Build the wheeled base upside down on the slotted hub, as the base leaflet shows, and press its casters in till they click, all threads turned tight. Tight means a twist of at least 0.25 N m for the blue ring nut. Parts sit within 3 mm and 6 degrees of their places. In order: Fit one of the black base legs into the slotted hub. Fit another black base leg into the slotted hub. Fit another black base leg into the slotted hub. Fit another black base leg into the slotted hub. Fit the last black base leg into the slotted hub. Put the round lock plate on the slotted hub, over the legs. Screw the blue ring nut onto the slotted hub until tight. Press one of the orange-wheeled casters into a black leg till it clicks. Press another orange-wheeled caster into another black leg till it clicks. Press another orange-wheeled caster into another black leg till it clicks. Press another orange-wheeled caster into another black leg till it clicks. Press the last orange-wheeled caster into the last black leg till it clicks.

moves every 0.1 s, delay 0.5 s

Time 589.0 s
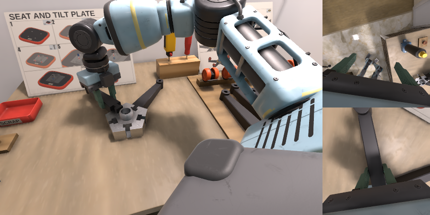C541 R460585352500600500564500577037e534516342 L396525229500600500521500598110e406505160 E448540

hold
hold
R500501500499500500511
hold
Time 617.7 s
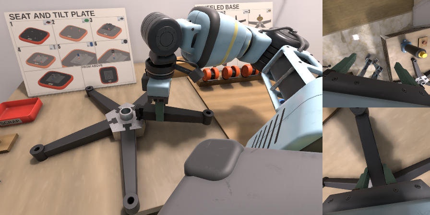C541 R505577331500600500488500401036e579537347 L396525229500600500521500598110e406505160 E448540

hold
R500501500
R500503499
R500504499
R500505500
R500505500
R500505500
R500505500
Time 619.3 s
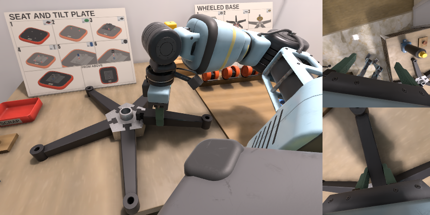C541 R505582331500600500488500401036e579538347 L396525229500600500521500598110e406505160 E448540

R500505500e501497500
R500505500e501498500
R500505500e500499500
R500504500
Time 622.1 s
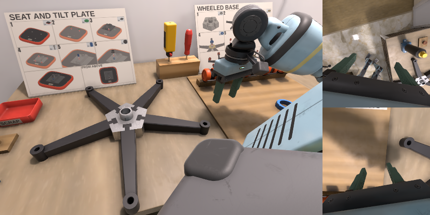C541 R562577350499600499406499466058e625548315 L396525229500600500521500598110e406506160 E448540

R563501504500533499500e511493468
R563502502500533500500
R563502501500534499500
R560502499500532499500
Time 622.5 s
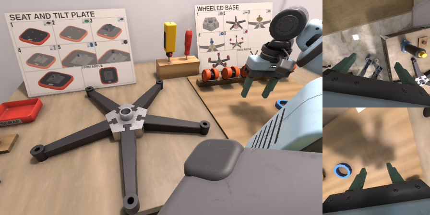C541 R590578355499600500401499516058e635547298 L396525229500600500521500598110e406506160 E448540

R556502497500529499500
R548502497500525500500
R537502498500520500500
R526501498500514499500
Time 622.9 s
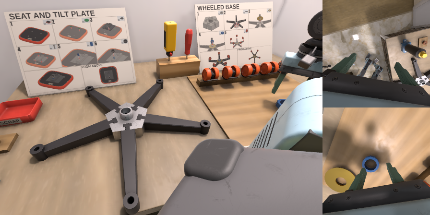C541 R617578356499600500421500562058e639545286 L396525229500600500521500598110e406505160 E448540

R517501499500508499500
R508500500
R502500500500501500500
hold
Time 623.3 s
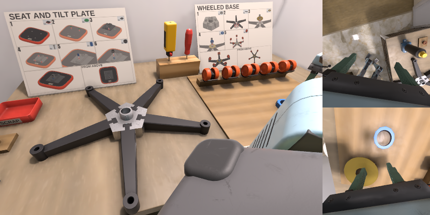C541 R638579354499600500450500587058e640545281 L396525229500600500521500598110e406505160 E448540

hold
hold
R499502500
R500509500
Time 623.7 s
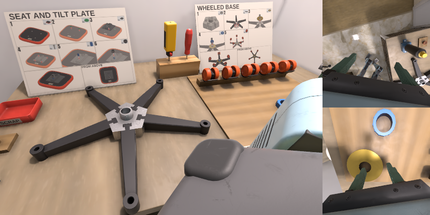C541 R643579354500600500457500590058e640545281 L396525229500600500521500598110e406505160 E448540

R501515500
R501517500
R501515500
R501509500
hold
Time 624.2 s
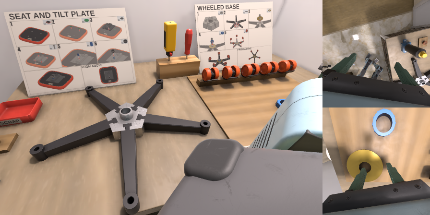C541 R643580354500600500457500590058e640545280 L396525229500600500521500598110e406505160 E448540

R500500500
hold
R500500500500500500460
R500500500500500500460
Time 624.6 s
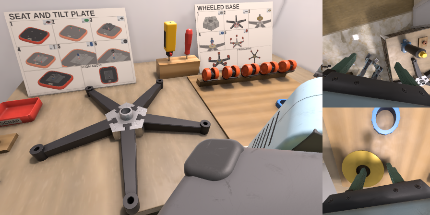C541 R643586354500600500457500590058e640548279 L396525229500600500521500598110e406505160 E448540

R500500500500500500460
R500500500500500500460
R499498500
R498490500
R493481499
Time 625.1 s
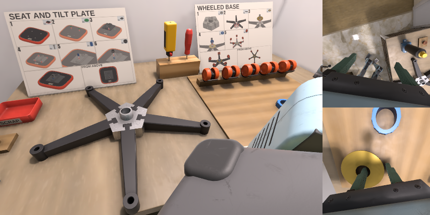C541 R643587354500600500457500590041e640548279 L396525229500600500521500598110e406505160 E448540

R476480498500498499500
R457483497500496499500
R444489495499495500500
R438493495499494500500
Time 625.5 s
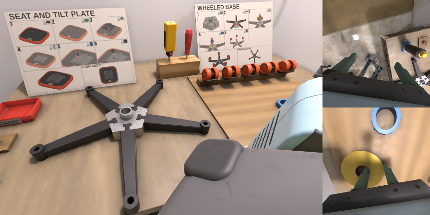C541 R643585354500600500457500590040e640547279 L396525229500600500521500598110e406505160 E448540

R435495495499494500500
R436496495500495501500e496497519
R435496495500495501500
R435496495499494500500
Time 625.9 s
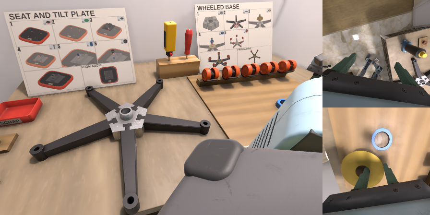C541 R627578353500600500453500588040e640546281 L396525229500600500521500598110e406505160 E448540

R434496495499494500500
R435496495499494500500
R436496495500495500500
R435496495500495500500
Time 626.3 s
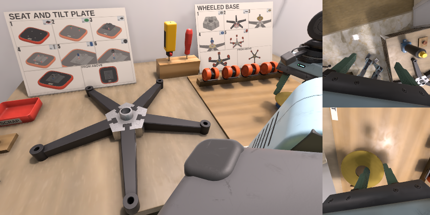C541 R599576350500600501446500584040e638545289 L396525229500600500521500598110e406505160 E448540

R434496495500494501500
R435496495499494501500
R436496495499495500500
R436496495500495500500
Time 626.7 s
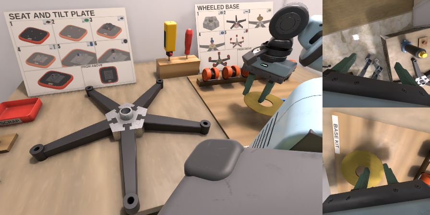C541 R572575348501600500440500580040e631544306 L396525229500600500521500598110e406505160 E448540

R435495495500494500500
R437495495500494500500
R436496494500495500500e442486530 Le500499500
R436496495500495500500
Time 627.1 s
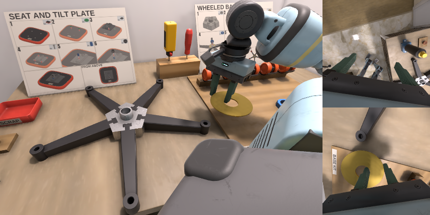C541 R544573346500600500434500575040e614542328 L396525229500600500521500598110e406505160 E448540

R437495495500495500500
R437498494500495501500e441484512
R439499495500495501500e443482506
R444500496500495501500e446487502
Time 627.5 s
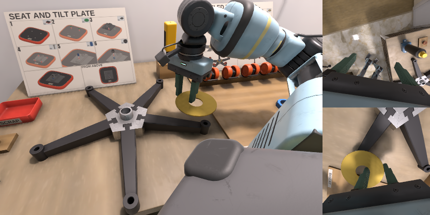C541 R516572344500600500428501569040e589538344 L396525229500600500521500598110e406505160 E448540

R453503497500496500500e456495500
R463504498500497501500e465500499
R475506499500498501500e476500498
R484506499500498500500e486502499
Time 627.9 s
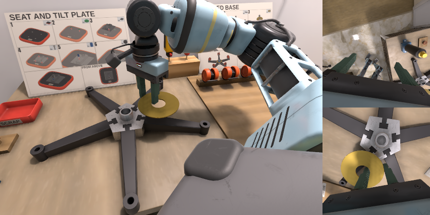C541 R489571342500600500423500563040e564531349 L396526229500600500521500598110e406506160 E448540

R493503499e493500499
R498500500e499500500
Re500501500
hold
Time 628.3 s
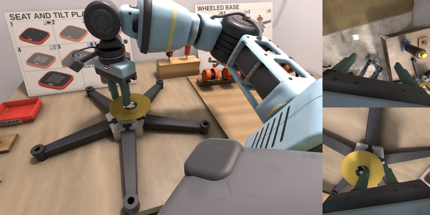C541 R473573340500600500420500560040e548530349 L396525229500600500521500598110e406505160 E448540

hold
hold
R500500500501500503500
R500501499502500506500
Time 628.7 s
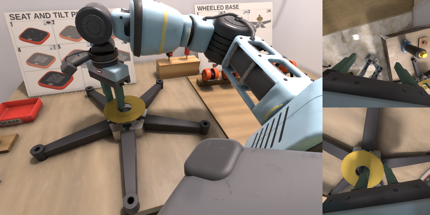C541 R471574340500600500419500559040e546530349 L396525229500600500521500598110e406505160 E448540

R501501499503500506500
R501501500502500504500
R500501500501500502500
R500502500
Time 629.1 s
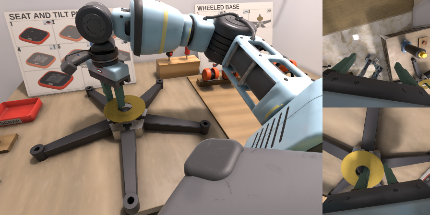C541 R471574340498600501419498559040e547530349 L396525229500600500521500598110e406505160 E448540

R500501500
hold
hold
R500500500500500500532
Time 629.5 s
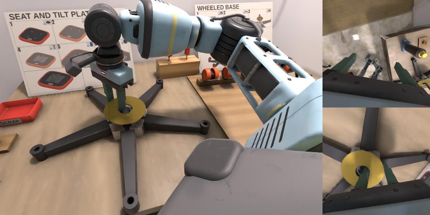C541 R471575340491600504419491558040e550531349 L396525229500600500521500598110e406505160 E448540

hold
hold
hold
hold
hold
